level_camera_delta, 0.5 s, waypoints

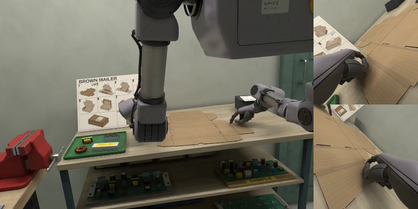R 391 421 1064, -9 98 15, -52 -18 84, 0, tips 33 78 95, 27 111 121, 5 40 64, -11 37 59, -27 36 54. L -80 422 1050, 5 98 17, -31 18 -93, 0, tips 33 -78 95, 27 -111 121, 5 -40 64, -11 -37 59, -27 -36 54. Base. Camera 1268, -2 25 97, 100 8 0

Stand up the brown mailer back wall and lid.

R504501441500500500500t500500500i500497501m500500500r500500501l500500501 L504501407499500500500i500503502m500500500r500501501l500500501 B500500500
